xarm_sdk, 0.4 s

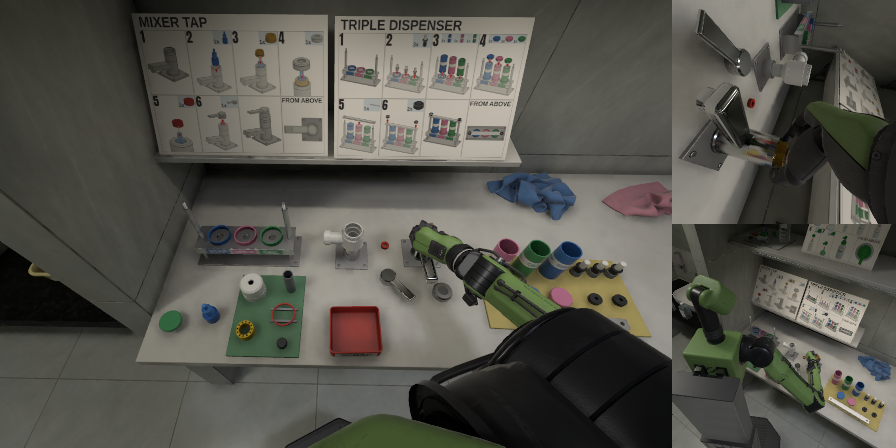R 454 -451 114, 66 -58 -48, 66 75 0, 29, tips 15 16 124, 15 77 126, 7 44 73, -10 40 65. Base. Head -25 53. Camera 117 -32 787, 55 -25 -80, -42 -91 0
arm.set_servo_cartesian([453.9, -450.9, 114.1, 179.9, 61.2, 138.5])
arm.set_gripper_position(257)
arm.move_thumb(15.2, 16.4, 124.3)
arm.move_index(15.0, 77.2, 125.8)
arm.move_middle(6.7, 43.7, 72.7)
arm.move_ring(-9.9, 40.0, 64.6)
base.move(0.0, 0.0, 0.0)
head.move(-25.0, 53.0)

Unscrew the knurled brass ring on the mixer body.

arm.set_servo_cartesian([456.7, -451.0, 116.0, 179.0, 44.4, 110.9])
arm.set_gripper_position(256)
arm.move_thumb(15.2, 16.5, 124.3)
arm.move_index(15.1, 77.0, 125.8)
arm.move_middle(6.7, 43.9, 74.1)
arm.move_ring(-9.9, 40.0, 66.0)
